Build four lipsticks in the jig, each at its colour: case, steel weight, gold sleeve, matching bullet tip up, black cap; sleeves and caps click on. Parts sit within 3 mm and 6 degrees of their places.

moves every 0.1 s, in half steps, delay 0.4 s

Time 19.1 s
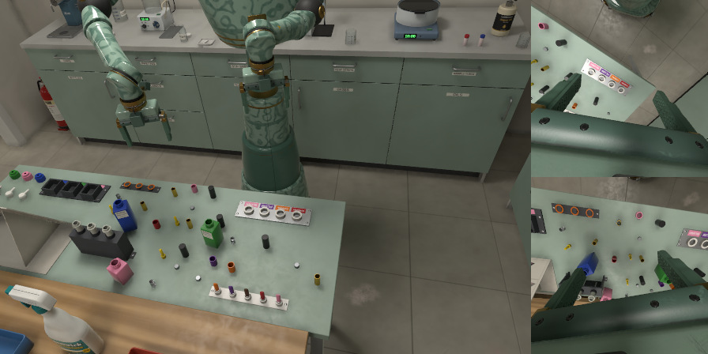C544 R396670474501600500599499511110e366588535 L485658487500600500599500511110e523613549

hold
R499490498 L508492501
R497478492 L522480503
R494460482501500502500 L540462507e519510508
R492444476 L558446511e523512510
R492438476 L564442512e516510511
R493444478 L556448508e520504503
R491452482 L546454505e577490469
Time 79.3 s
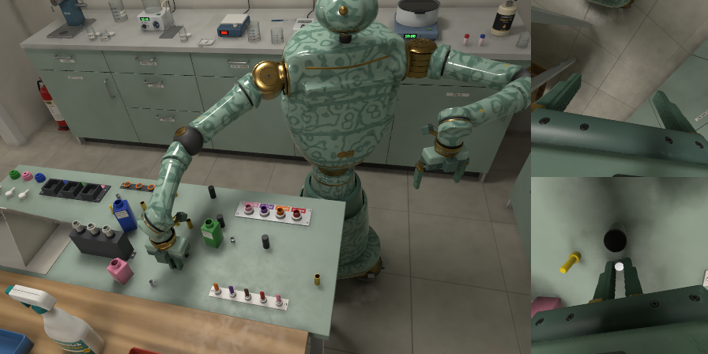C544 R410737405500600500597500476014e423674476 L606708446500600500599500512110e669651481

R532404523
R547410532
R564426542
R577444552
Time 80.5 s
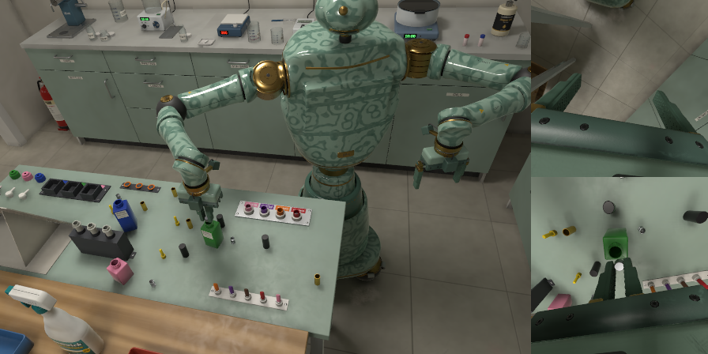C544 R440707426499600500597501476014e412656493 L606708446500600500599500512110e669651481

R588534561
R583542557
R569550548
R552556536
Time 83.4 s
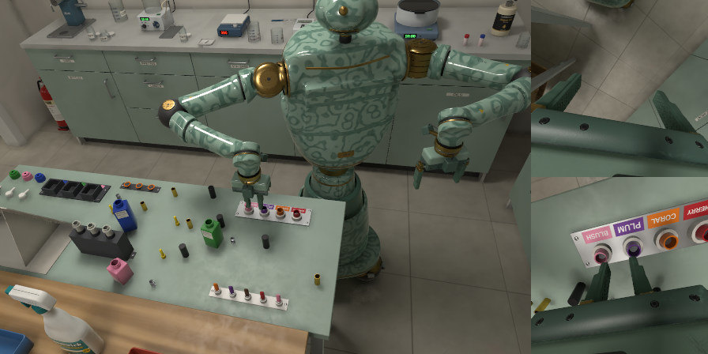C544 R467725451500600500597500474030e412660494 L606708446500600500599500511110e669651481

R386494488500508500500e502466529
R389498489500508503500e502484519
R396504488500506503500e500496510
R410512490500504500500e500502503
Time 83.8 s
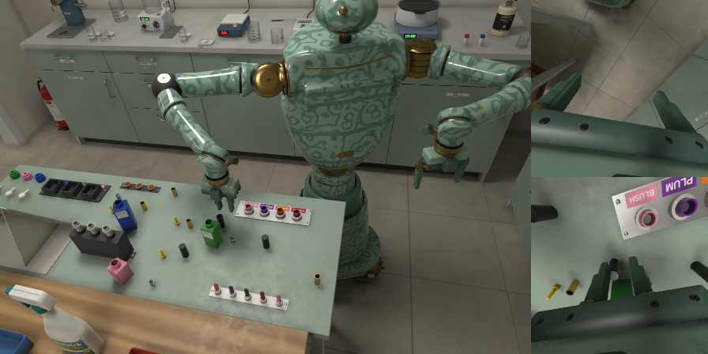C544 R444723447501600500595499470030e410643505 L606708446500600500599500512110e669651481

R438518494500504500500e499506498
R466522498e498512494
R486514498
R497506500
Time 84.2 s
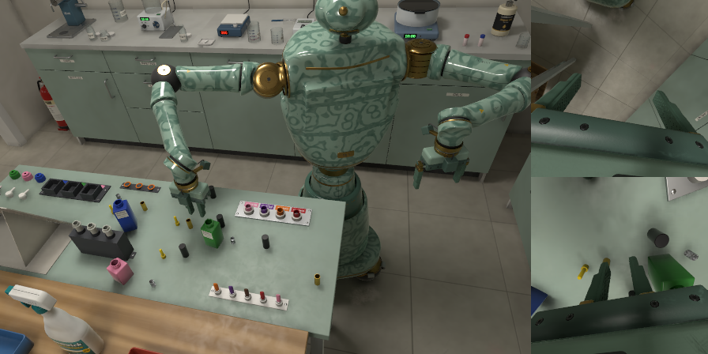C544 R421723445500600500594500465030e410638510 L606708446500600500599500511110e669651481

hold
hold
hold
hold
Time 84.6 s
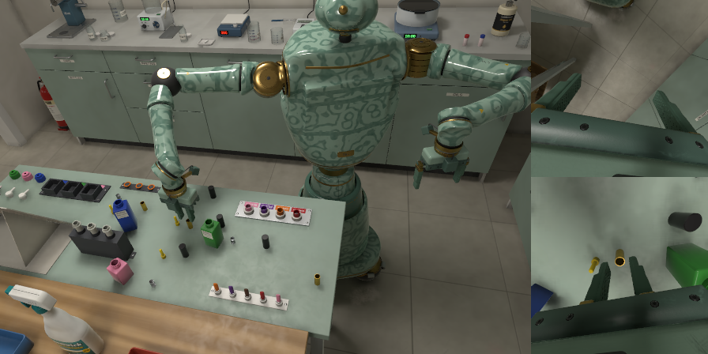C544 R415727444501600500593500463030e410640509 L606708446500600500599500512110e669651482

R503520500
R503538500
R500534500
R500516500500500500478
R501506502
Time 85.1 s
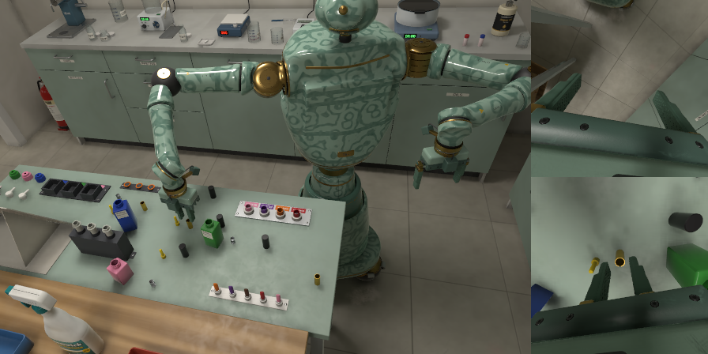C544 R415727444500600500593500463030e410640509 L606708446500600500599500511110e669651482

hold
hold
hold
hold
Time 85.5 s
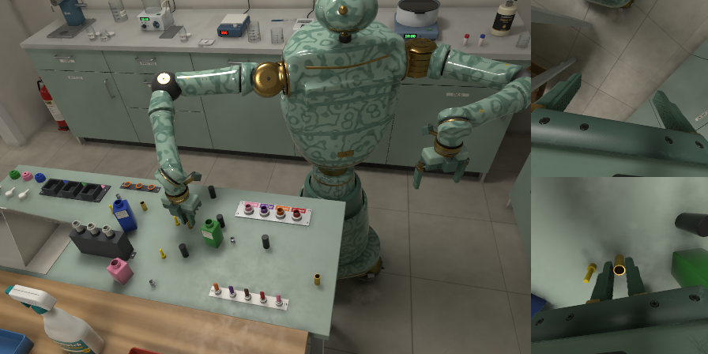C544 R415733444500600500593500463015e409643507 L606708446500600500599500511110e669651482

R503484500
R511464502500498500500
R534442502
R561432504500498500500
R584440505500496500500
R599456505500494500500
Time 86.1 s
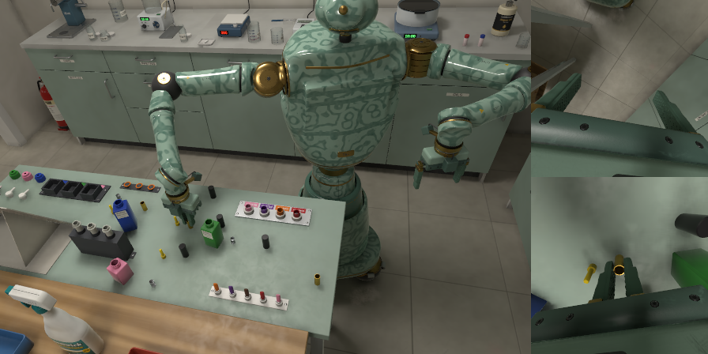C544 R415732444500600500593500463015e409643507 L606708446500600500599500512110e669651482

R608472507502494499500
R610480507502494499500
R612486506499494498500
R612490506499494498500
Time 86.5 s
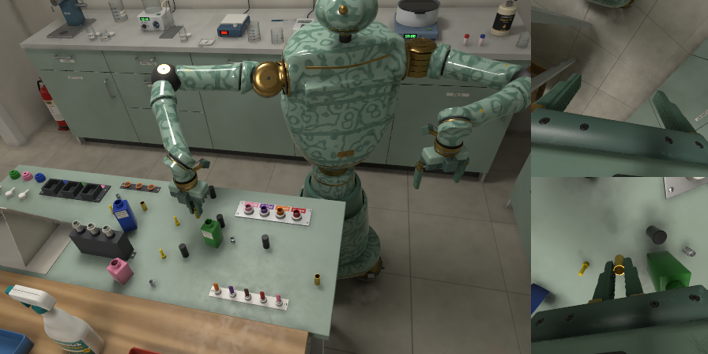C544 R426720444500600500594500465015e410638510 L606708446500600500599500511110e669651481

R610494507
R610496507502494499500
R612502506
R609508505500496500500e542592413
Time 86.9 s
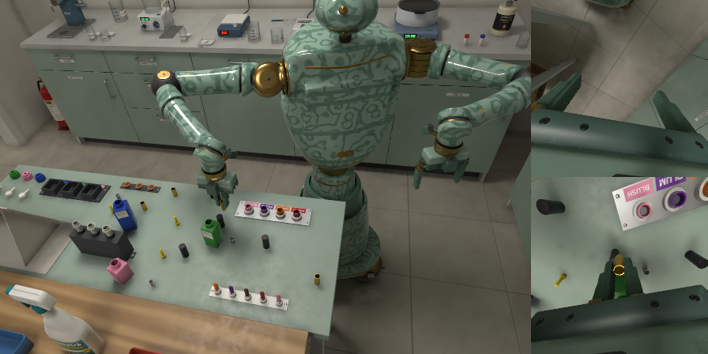C544 R449715446500600500595500469015e410643505 L606708446500600500599500512110e669651481

R598518504500496500500e547572420
R581528504499496498500
R552532503499498498500
R525530504
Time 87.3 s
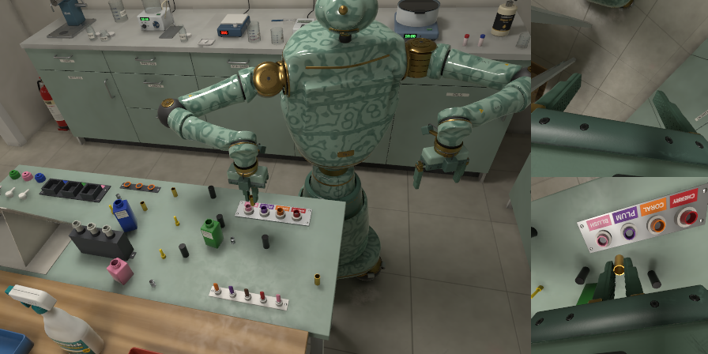C544 R472714448500600500596500473015e413662491 L606708446500600500599500511110e669651481

R508518501
hold
hold
hold
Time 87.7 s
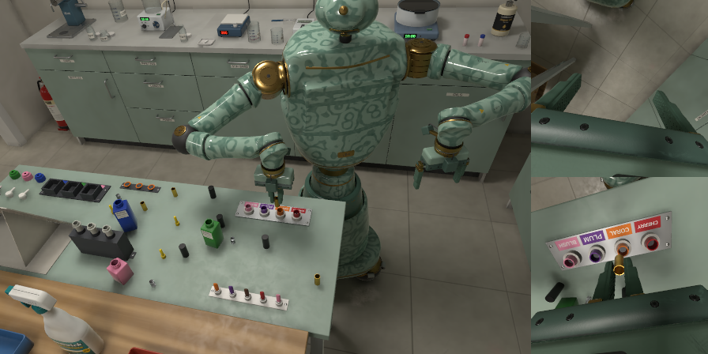C544 R488720449500600500597500476015e423674478 L606708446500600500599500511110e669651481

hold
R500506503
R500514503
R500516503
R498514501
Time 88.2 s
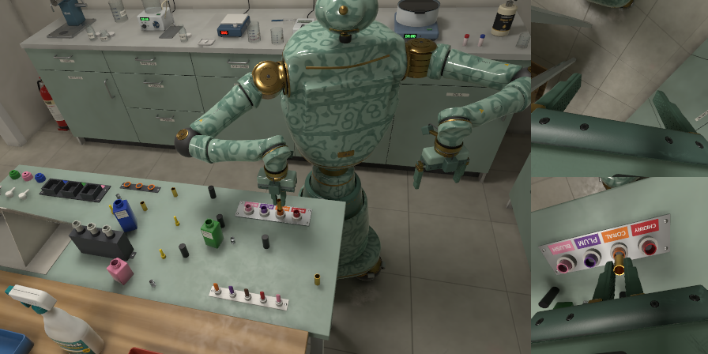C544 R490722449500600500597500475015e423676478 L606708446500600500599500512110e669651481

R498514501
R501516502
R501512502
hold
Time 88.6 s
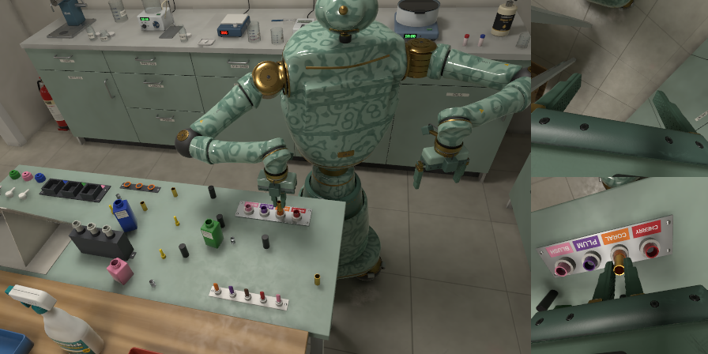C544 R489725449500600500597500475015e423677478 L606708446500600500599500512110e669651481

hold
hold
R498500501500498500510
hold
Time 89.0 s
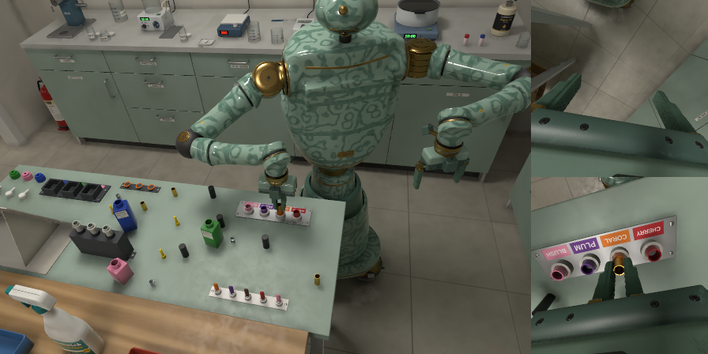C544 R490727449500600500597500475015e424679479 L606708446500600500599500512110e669651481

hold
hold
R501494502
R501482502
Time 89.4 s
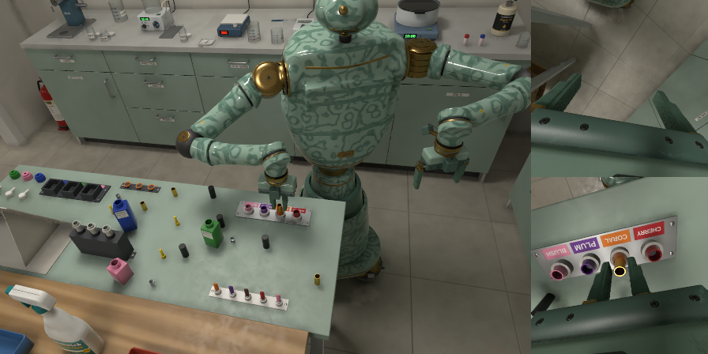C544 R489727449500600500597500476025e423679479 L606708446500600500599500512110e669651481

R500476500
R502478499
R502486499
R500492500
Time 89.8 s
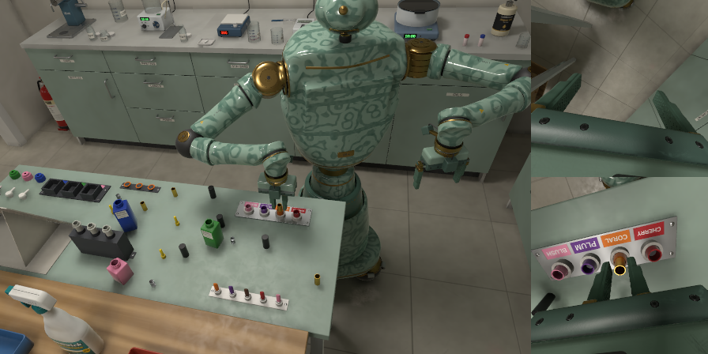C544 R489727450500600500597500476025e423678479 L606708446500600500599500511110e669651481

hold
hold
R501500502500500500483
hold
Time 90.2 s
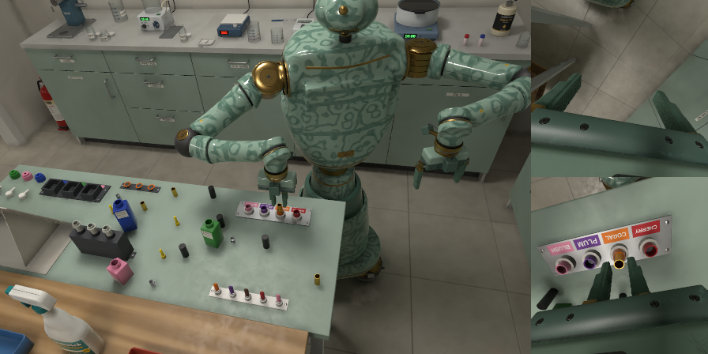C544 R490723449500600500597500476025e423676478 L606708446500600500599500511110e669651481

hold
hold
R500502500
R500508500
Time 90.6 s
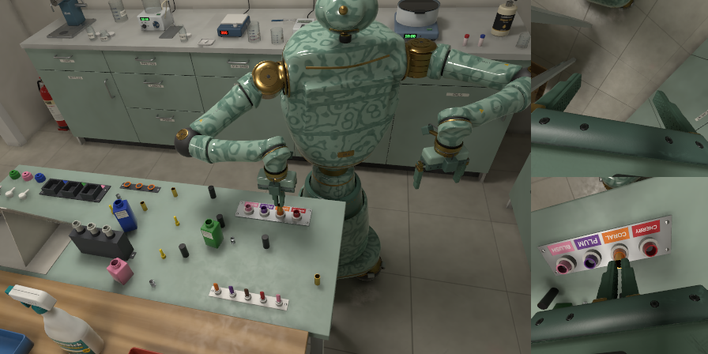C544 R490723449500600500597500476005e423676478 L606708446500600500599500511110e669651481

R498512501
R498516501
R498522501
R498526501
R498526501
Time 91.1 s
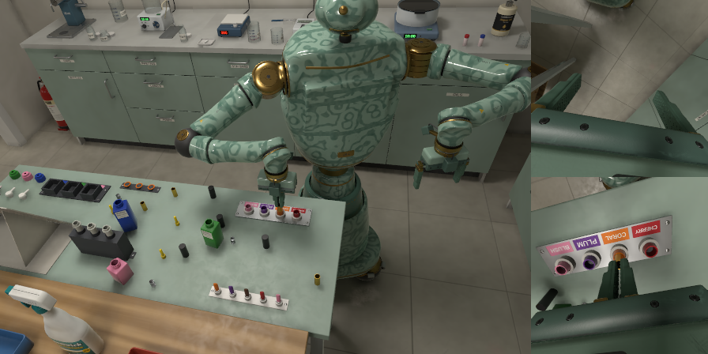C544 R490724449500600500597500476005e423677478 L606708446500600500599500511110e669651481

hold
hold
R498508501
R501490494
R512476463
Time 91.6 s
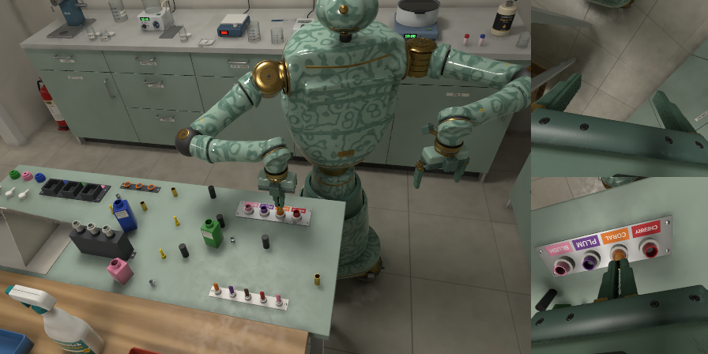C544 R490724449500600499597499476005e423677479 L606708446500600500599500512110e669651482

R527466430e541508442
R536474408e557516432
R539488398500502500525
R536498395
R536502395
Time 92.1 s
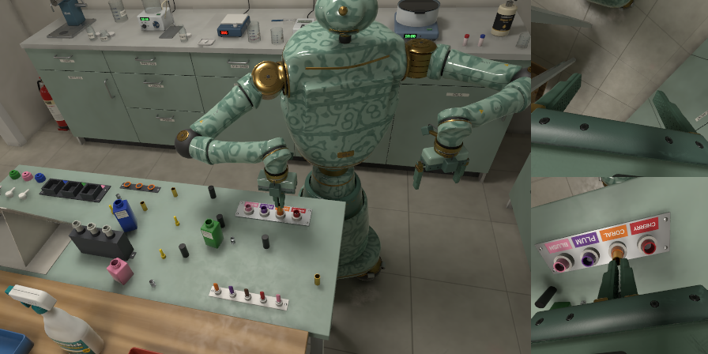C544 R490722446500600500597500476005e425676476 L606708446500600500599500511110e669651481

R537504397e575516446
R539506396e581518451
R536510395e586514455
R535512396e590510457
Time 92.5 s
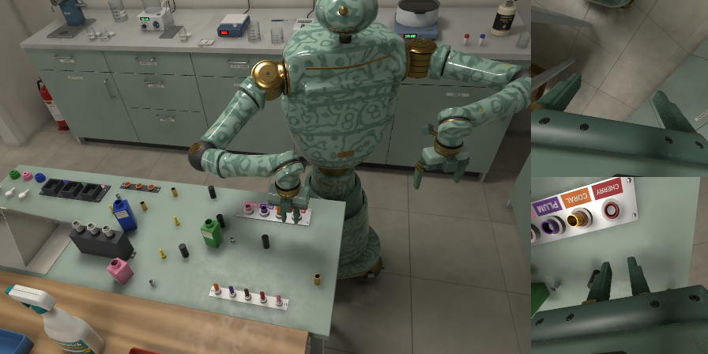C544 R498719426500600501597500475030e437679462 L606708446500600500599500511110e669651481

R533518408
R528524421
R519526446
R510524470
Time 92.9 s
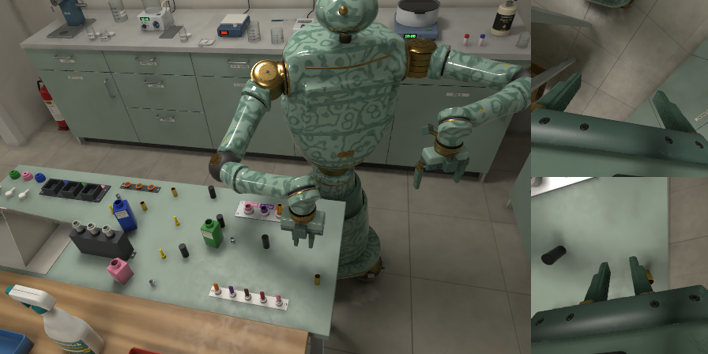C544 R507720405500600501597500476030e454682452 L606708446500600500599500511110e669651481

R503516488
hold
R497500500498500501500
R498500501
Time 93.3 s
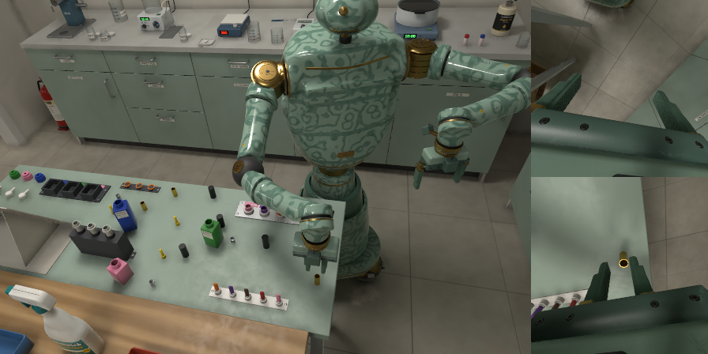C544 R512724389501600502597500476030e470682446 L606708446500600500599500511110e669651481

R498502501
R498520501
R498536501
R501532502
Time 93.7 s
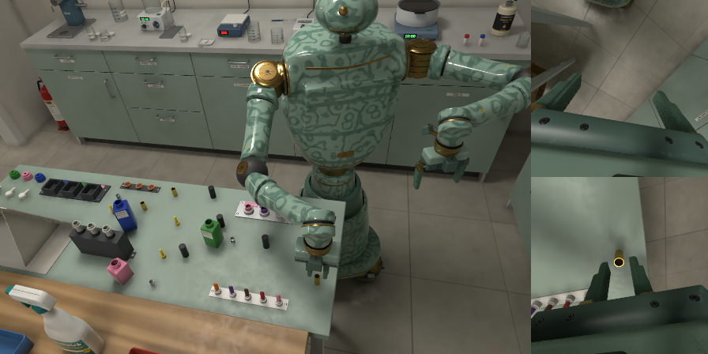C544 R513727387500600500597500476030e472683446 L606708446500600500599500511110e669651481

R501516502500500500477
R498506501
hold
R498504501
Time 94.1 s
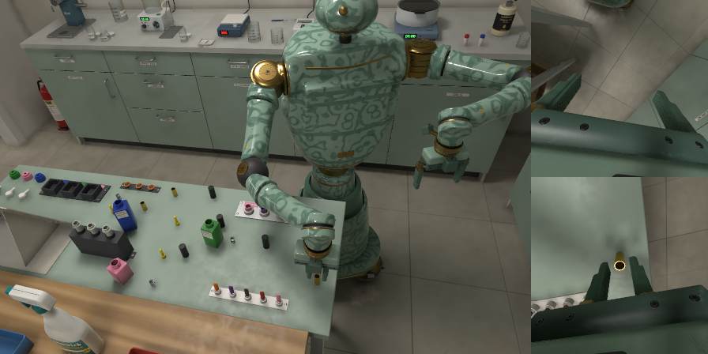C544 R513730387500600500597500476030e472685446 L606708446500600500599500512110e669651481

hold
hold
R498486504
R497466510
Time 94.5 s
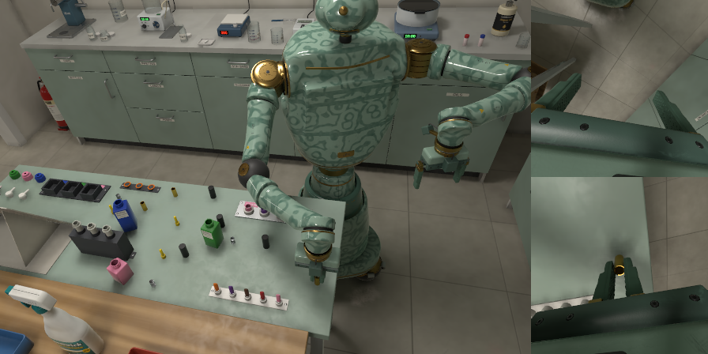C544 R513733387500600500597500476015e473686447 L606708446500600500599500512110e669651481

R495442526
R493434550
R488442577500500500500
R485458594
R483474603e426490531
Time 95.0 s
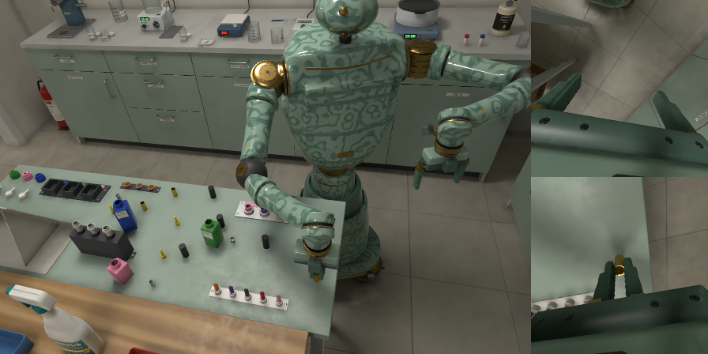C544 R513728388500600500597500475015e471685446 L606708446500600500599500511110e669651481

R482484606
R483494608
R485498609
R483502608e446496538
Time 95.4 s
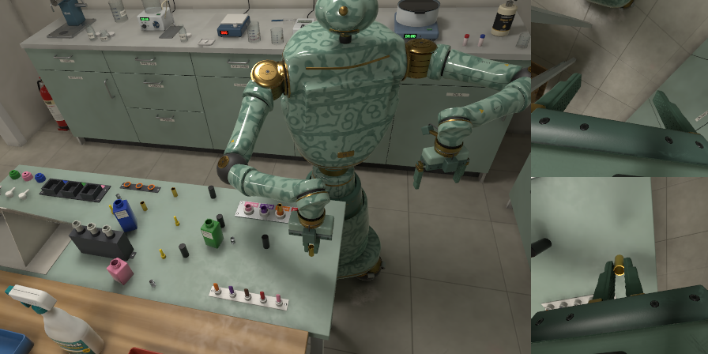C544 R511718401500600498597500476015e458681449 L606708446500600500599500511110e669651481

R482506606e453500540
R485512596e459504538
R489518581
R491522554
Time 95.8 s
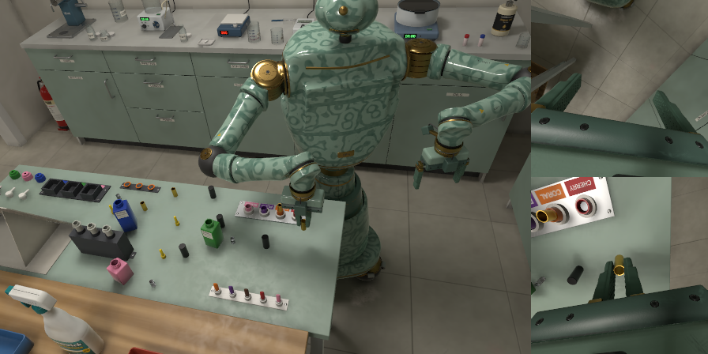C544 R506716426500600499597500476015e444679456 L606708446500600500599500512110e669651481

R494522532
R498514514
hold
hold
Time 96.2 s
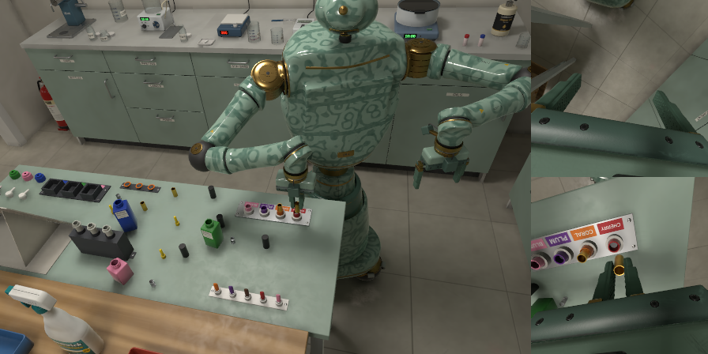C544 R503719444500600500597500476015e436679464 L606708446500600500599500512110e669651481

R500500500
hold
R500506500
R500512500
R500516500
R500514500
